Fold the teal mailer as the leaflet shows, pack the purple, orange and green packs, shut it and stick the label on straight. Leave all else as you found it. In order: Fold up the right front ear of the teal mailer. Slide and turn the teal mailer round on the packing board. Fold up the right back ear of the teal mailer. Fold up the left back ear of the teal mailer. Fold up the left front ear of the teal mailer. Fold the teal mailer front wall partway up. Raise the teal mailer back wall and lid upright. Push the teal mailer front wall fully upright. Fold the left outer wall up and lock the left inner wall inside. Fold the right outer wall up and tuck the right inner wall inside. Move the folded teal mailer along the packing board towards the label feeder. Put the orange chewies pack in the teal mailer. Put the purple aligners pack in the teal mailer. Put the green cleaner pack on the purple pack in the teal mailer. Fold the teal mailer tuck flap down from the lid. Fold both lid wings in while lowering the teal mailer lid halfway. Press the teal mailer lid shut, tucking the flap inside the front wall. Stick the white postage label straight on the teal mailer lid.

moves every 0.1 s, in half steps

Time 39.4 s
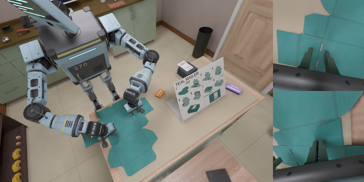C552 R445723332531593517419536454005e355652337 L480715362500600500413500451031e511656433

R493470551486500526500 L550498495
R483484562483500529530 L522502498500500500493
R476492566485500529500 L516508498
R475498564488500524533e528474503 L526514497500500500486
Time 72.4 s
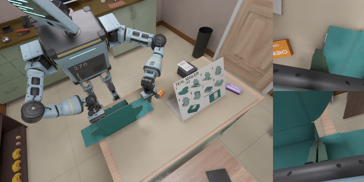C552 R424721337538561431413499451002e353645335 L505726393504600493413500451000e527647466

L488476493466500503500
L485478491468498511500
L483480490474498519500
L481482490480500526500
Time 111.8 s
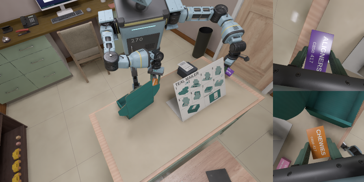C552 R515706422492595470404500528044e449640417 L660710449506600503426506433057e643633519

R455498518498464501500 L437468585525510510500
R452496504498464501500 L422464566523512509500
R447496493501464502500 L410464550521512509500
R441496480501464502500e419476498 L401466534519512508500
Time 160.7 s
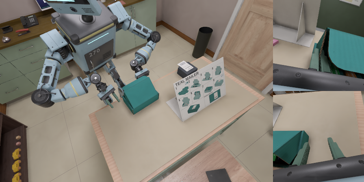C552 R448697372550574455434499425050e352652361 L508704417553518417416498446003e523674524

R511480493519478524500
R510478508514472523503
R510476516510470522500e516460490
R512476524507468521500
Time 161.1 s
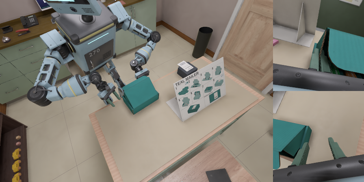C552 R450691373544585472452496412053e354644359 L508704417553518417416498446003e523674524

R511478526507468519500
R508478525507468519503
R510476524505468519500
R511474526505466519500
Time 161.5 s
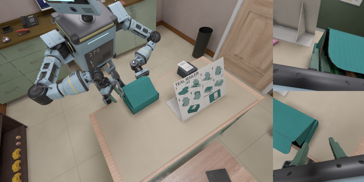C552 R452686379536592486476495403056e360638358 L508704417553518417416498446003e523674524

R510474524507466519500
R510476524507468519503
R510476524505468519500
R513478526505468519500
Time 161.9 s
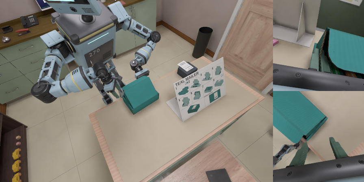C552 R454681384524597498501497400059e368634358 L508704417553518417416498446003e523674524

R522484529507468519500
R534492535507468519500
R546500540507466519500
R555508544508466516503e587494525
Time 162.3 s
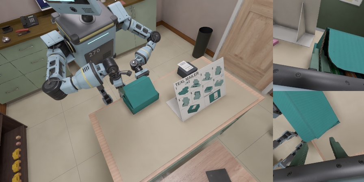C552 R462680392509599507526505404059e383632361 L508704417553518417416498446003e523674524

R562512546508468516500
R564514545508468516500
R561520544508468514500
R556530539504472514500
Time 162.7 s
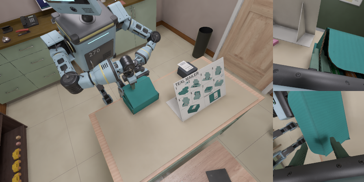C552 R476683402495599513547514413062e403633370 L508704417553518417416498446003e523674524

R534548526497484505500
R513558509493494498500
R502540499495498495500
R500514500497500497500
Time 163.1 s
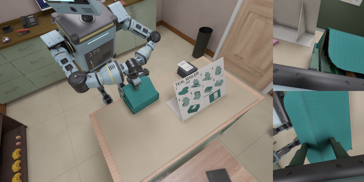C552 R479692404494599510552512416062e410637374 L508704417553518417416498446003e523674524

hold
hold
L504504501502502499521
L502502508506504498500
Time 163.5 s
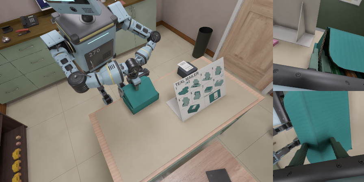C552 R479692404494599509552511415062e409637374 L508704418552518417415499447012e523673524

L483490539506504500500
R499500498500500500497 L469476570507502502512e510482547
R499502498496500499500 L500476572514508507500e525450566
R499504498493502496500e497492497 L549478551521516509507e534414584
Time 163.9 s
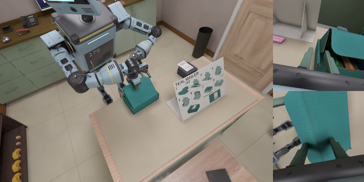C552 R479693404495600507552509415059e409637374 L507700431547528416412501452037e526668534

R499506498490502494500 L583482532523520510500e531398587
R501508496488500495497 L590484522521520511500e520402575
R499512496483500490500 L563490512515514509500
R501512496475502484497 L533492506507508504500
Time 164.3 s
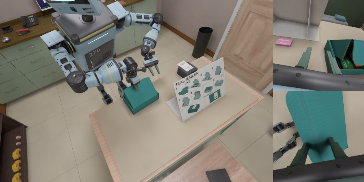C552 R479694403503600496552495415054e408635373 L522697435534541415407500463038e531649549

R501514498468502481500 L511498501
R501514498466500482497 L504498499500500500503
R502516499468500481500 L500500500500500500500
R501516498468502479497 L500500500
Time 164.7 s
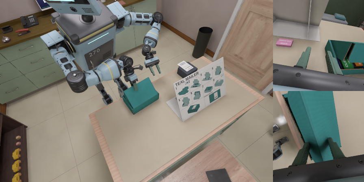C552 R479697403517595472549468419049e408634373 L523697435533542415407500464041e531647550

R502516499466502480500
R500518500466500482497e518498514
R499526504469500483500
R496530507471502483497
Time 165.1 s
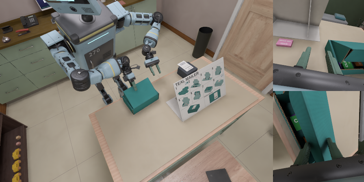C552 R479701403530582451542442430044e412635376 L523696435533542415407500464041e531647550

R494536510473502484500
R495536512478500487500
R495524512500500500500
R495510512522500513509
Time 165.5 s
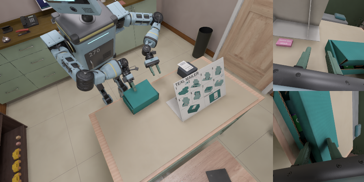C552 R477707406533576444539435435044e415640379 L523697435533542415407500464041e531647550

R494504510532500519500
R494504510534498520513e478494481
R494504508534498520500e481496482
R494506508534500518500e482502486
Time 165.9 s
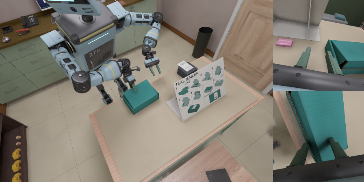C552 R476707408521592465548460422058e411639376 L523697435533542415407500464041e531647550

R494510510534500520500
R494510508534500520500
R494512508534500520500
R495516505532500519500
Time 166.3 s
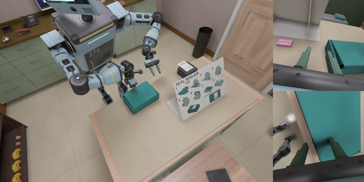C552 R475709410506599490551488415058e408641374 L523697435533542415407500464041e531647550

R497526503524500514500
R498532501517500510503
R498524501508500506500
hold
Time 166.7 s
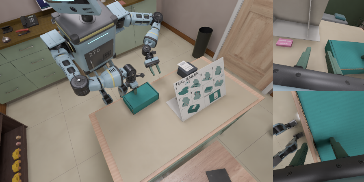C552 R475713410501600499552499414061e408645375 L523696435533542415407500464041e531647550

hold
hold
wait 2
R499484496502500501500 L505500503504500499500
R498460492502502501497 L511502510507500494500
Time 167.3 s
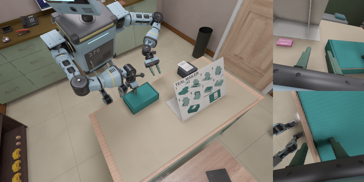C552 R475712410500600500552500414061e408645374 L524697436533543416407501464041e531647550

R496456485503506497500 L521500524515502486500
R493468479502508493497 L530500538524504479500
R491474473502508493500e472482478 L538500544529504476500
R491476473502508493497 L541500545531502475503
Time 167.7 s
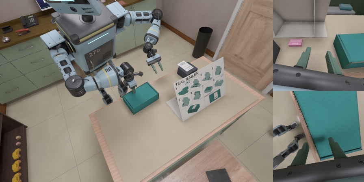C552 R473704406504600501547499412055e403641370 L530697443538550422407519467041e530642555

R492476471502508493500 L541500545531502475500
R491476473502508493497 L539500546529504476500
R491478473503510495500 L539500546529504476500
R491478473503510495497 L541498545529502476500
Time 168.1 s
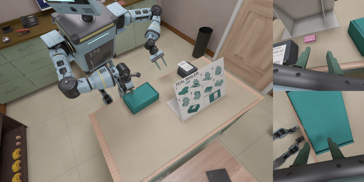C552 R471699400509600503541499409049e397639366 L538696453546559434413543476044e529637561

R492476471502508493500 L541498545529502476500
R490476471502508493497 L541498545529502476500
R491476473502508493500 L539498546529502476503e495484512
R493476473502510493497 L541496545529504476500
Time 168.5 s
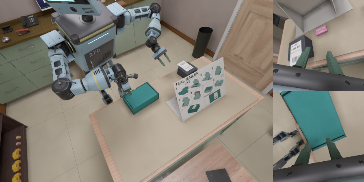C552 R470693394514599504535499406043e390637363 L547696463557562446422562490047e527634565

R493478473502510493500 L541496545529504476500
R491478473502508493497 L539498546529502476500
R491476473502508493500 L538494544529502476500
R491478473503508495497 L541494545529502476503
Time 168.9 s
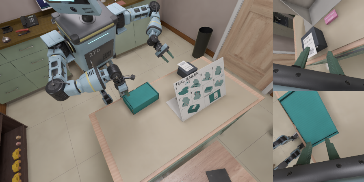C552 R468688388520598505528499404037e384635361 L556695473567562458435575507047e525633568

R491478473503508495500 L541494545529502476500
R491478473502508493497 L538496542527502476500
R496486485503506495500 L523496525517502485500
R498496494
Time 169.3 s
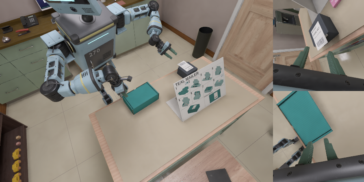C552 R466684383524597506523500403031e379634360 L563694481575557468447582523050e524633571

L500500500
hold
L502502499498502501497
L509510504495514495500
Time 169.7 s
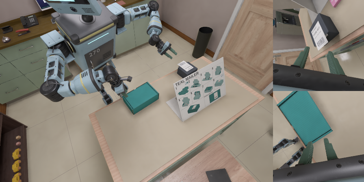C552 R466684383524597506523500403031e379634360 L564694481575557467447582523047e523633571

L519518508491528490500
R501500502 L521522511488534487500
L521522511488534487497
L519522510489534488500
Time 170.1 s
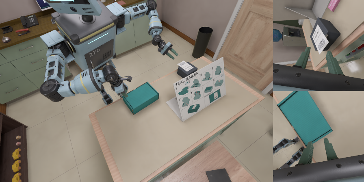C552 R466684383524597506523500403031e379634360 L568698483570547446461588526044e518632578

L517520508489532488500
L513518511491528490500
L510514508492526492500
L512512505492524492496
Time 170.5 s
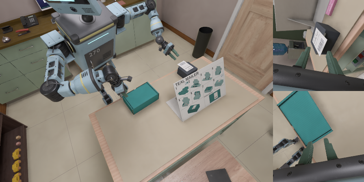C552 R466684383524597506523500403031e379634360 L571702485560538429474593527044e517632580

L512514505494522491500
L510514506494522491500
L508514506492522492500
L505510505495518495500
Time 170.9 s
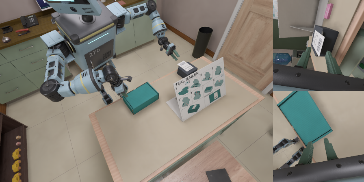C552 R466684383524597506523500403031e379634360 L574706487550530419484595526040e518633578

hold
hold
hold
L500502500498500499493
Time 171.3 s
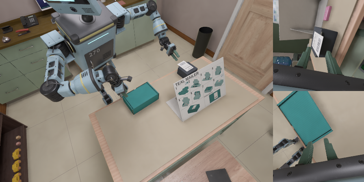C552 R466684383524597506523500403031e379634360 L574706487547529417486596526040e519634577

L508510492490500494500
L515520486483500492493
L517522479481500490500
L519518477483498490500e526528450
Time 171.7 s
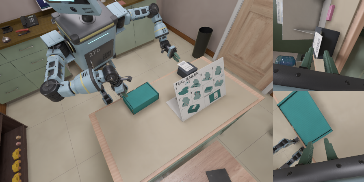C552 R466684383524597506523500403031e379634360 L577710485548518414491598516028e523638570

L518512473488498493500e523522453
L517504471493500496500e517516462
L511502480496500499500
L504500493498500501497
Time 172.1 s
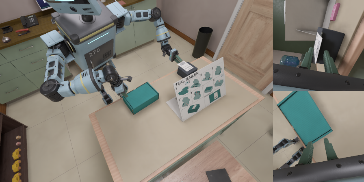C552 R466684383524597506523500403031e379634360 L581711479549510413495599509028e527642562

L500500500500500500497
L499500502502500499493
hold
L500500500500500500493
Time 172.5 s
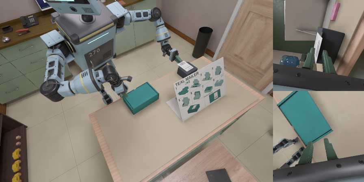C552 R466684383524597506523500403031e379634360 L581711479549511413495599509021e527642562

hold
L499500498500500500495
hold
L500500500500500500497
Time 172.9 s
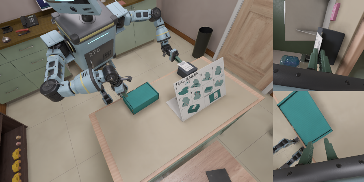C552 R466684383524597506523500403031e379634360 L581711479549510413495599509007e527642562

hold
hold
hold
L499480502
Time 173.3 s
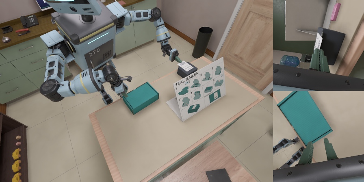C552 R466684383524597506523500403031e379634360 L581711479549510413495599509001e527642562

L496456507
L481442522
R501500502 L465440526
R504504501499500502500 L443456494
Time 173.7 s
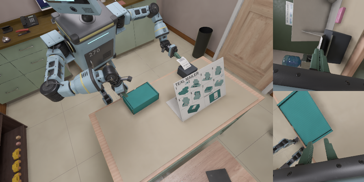C552 R466684383524597506523500403031e379634360 L576700483549511414495599509000e522636573

R508510500 L423478458500498500500
R510512499499498502500 L414494438
R510510499 L414498433
R511508501499498502500 L414498431
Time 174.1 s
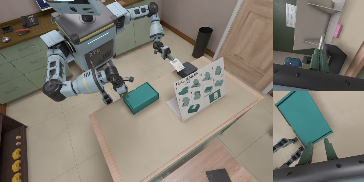C552 R468686383522597505524500403031e382635361 L558697471550511414494599509000e522636572

R511510501 L414500433e527516454
R509512502501500502500e513496503 L414502433
R508512500501500504500e513496503 L416498431500500500500
R510508499 L414500433
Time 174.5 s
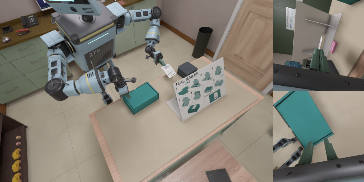C552 R471688383520598505524500403031e385635361 L539697456550511414494599510000e528641560

R509510502499498502500 L414500433502500501500
R511508501499498502500 L414500433
R511510501 L414500431501498502500e513546399
R509510502499500502500 L414502431e505548391
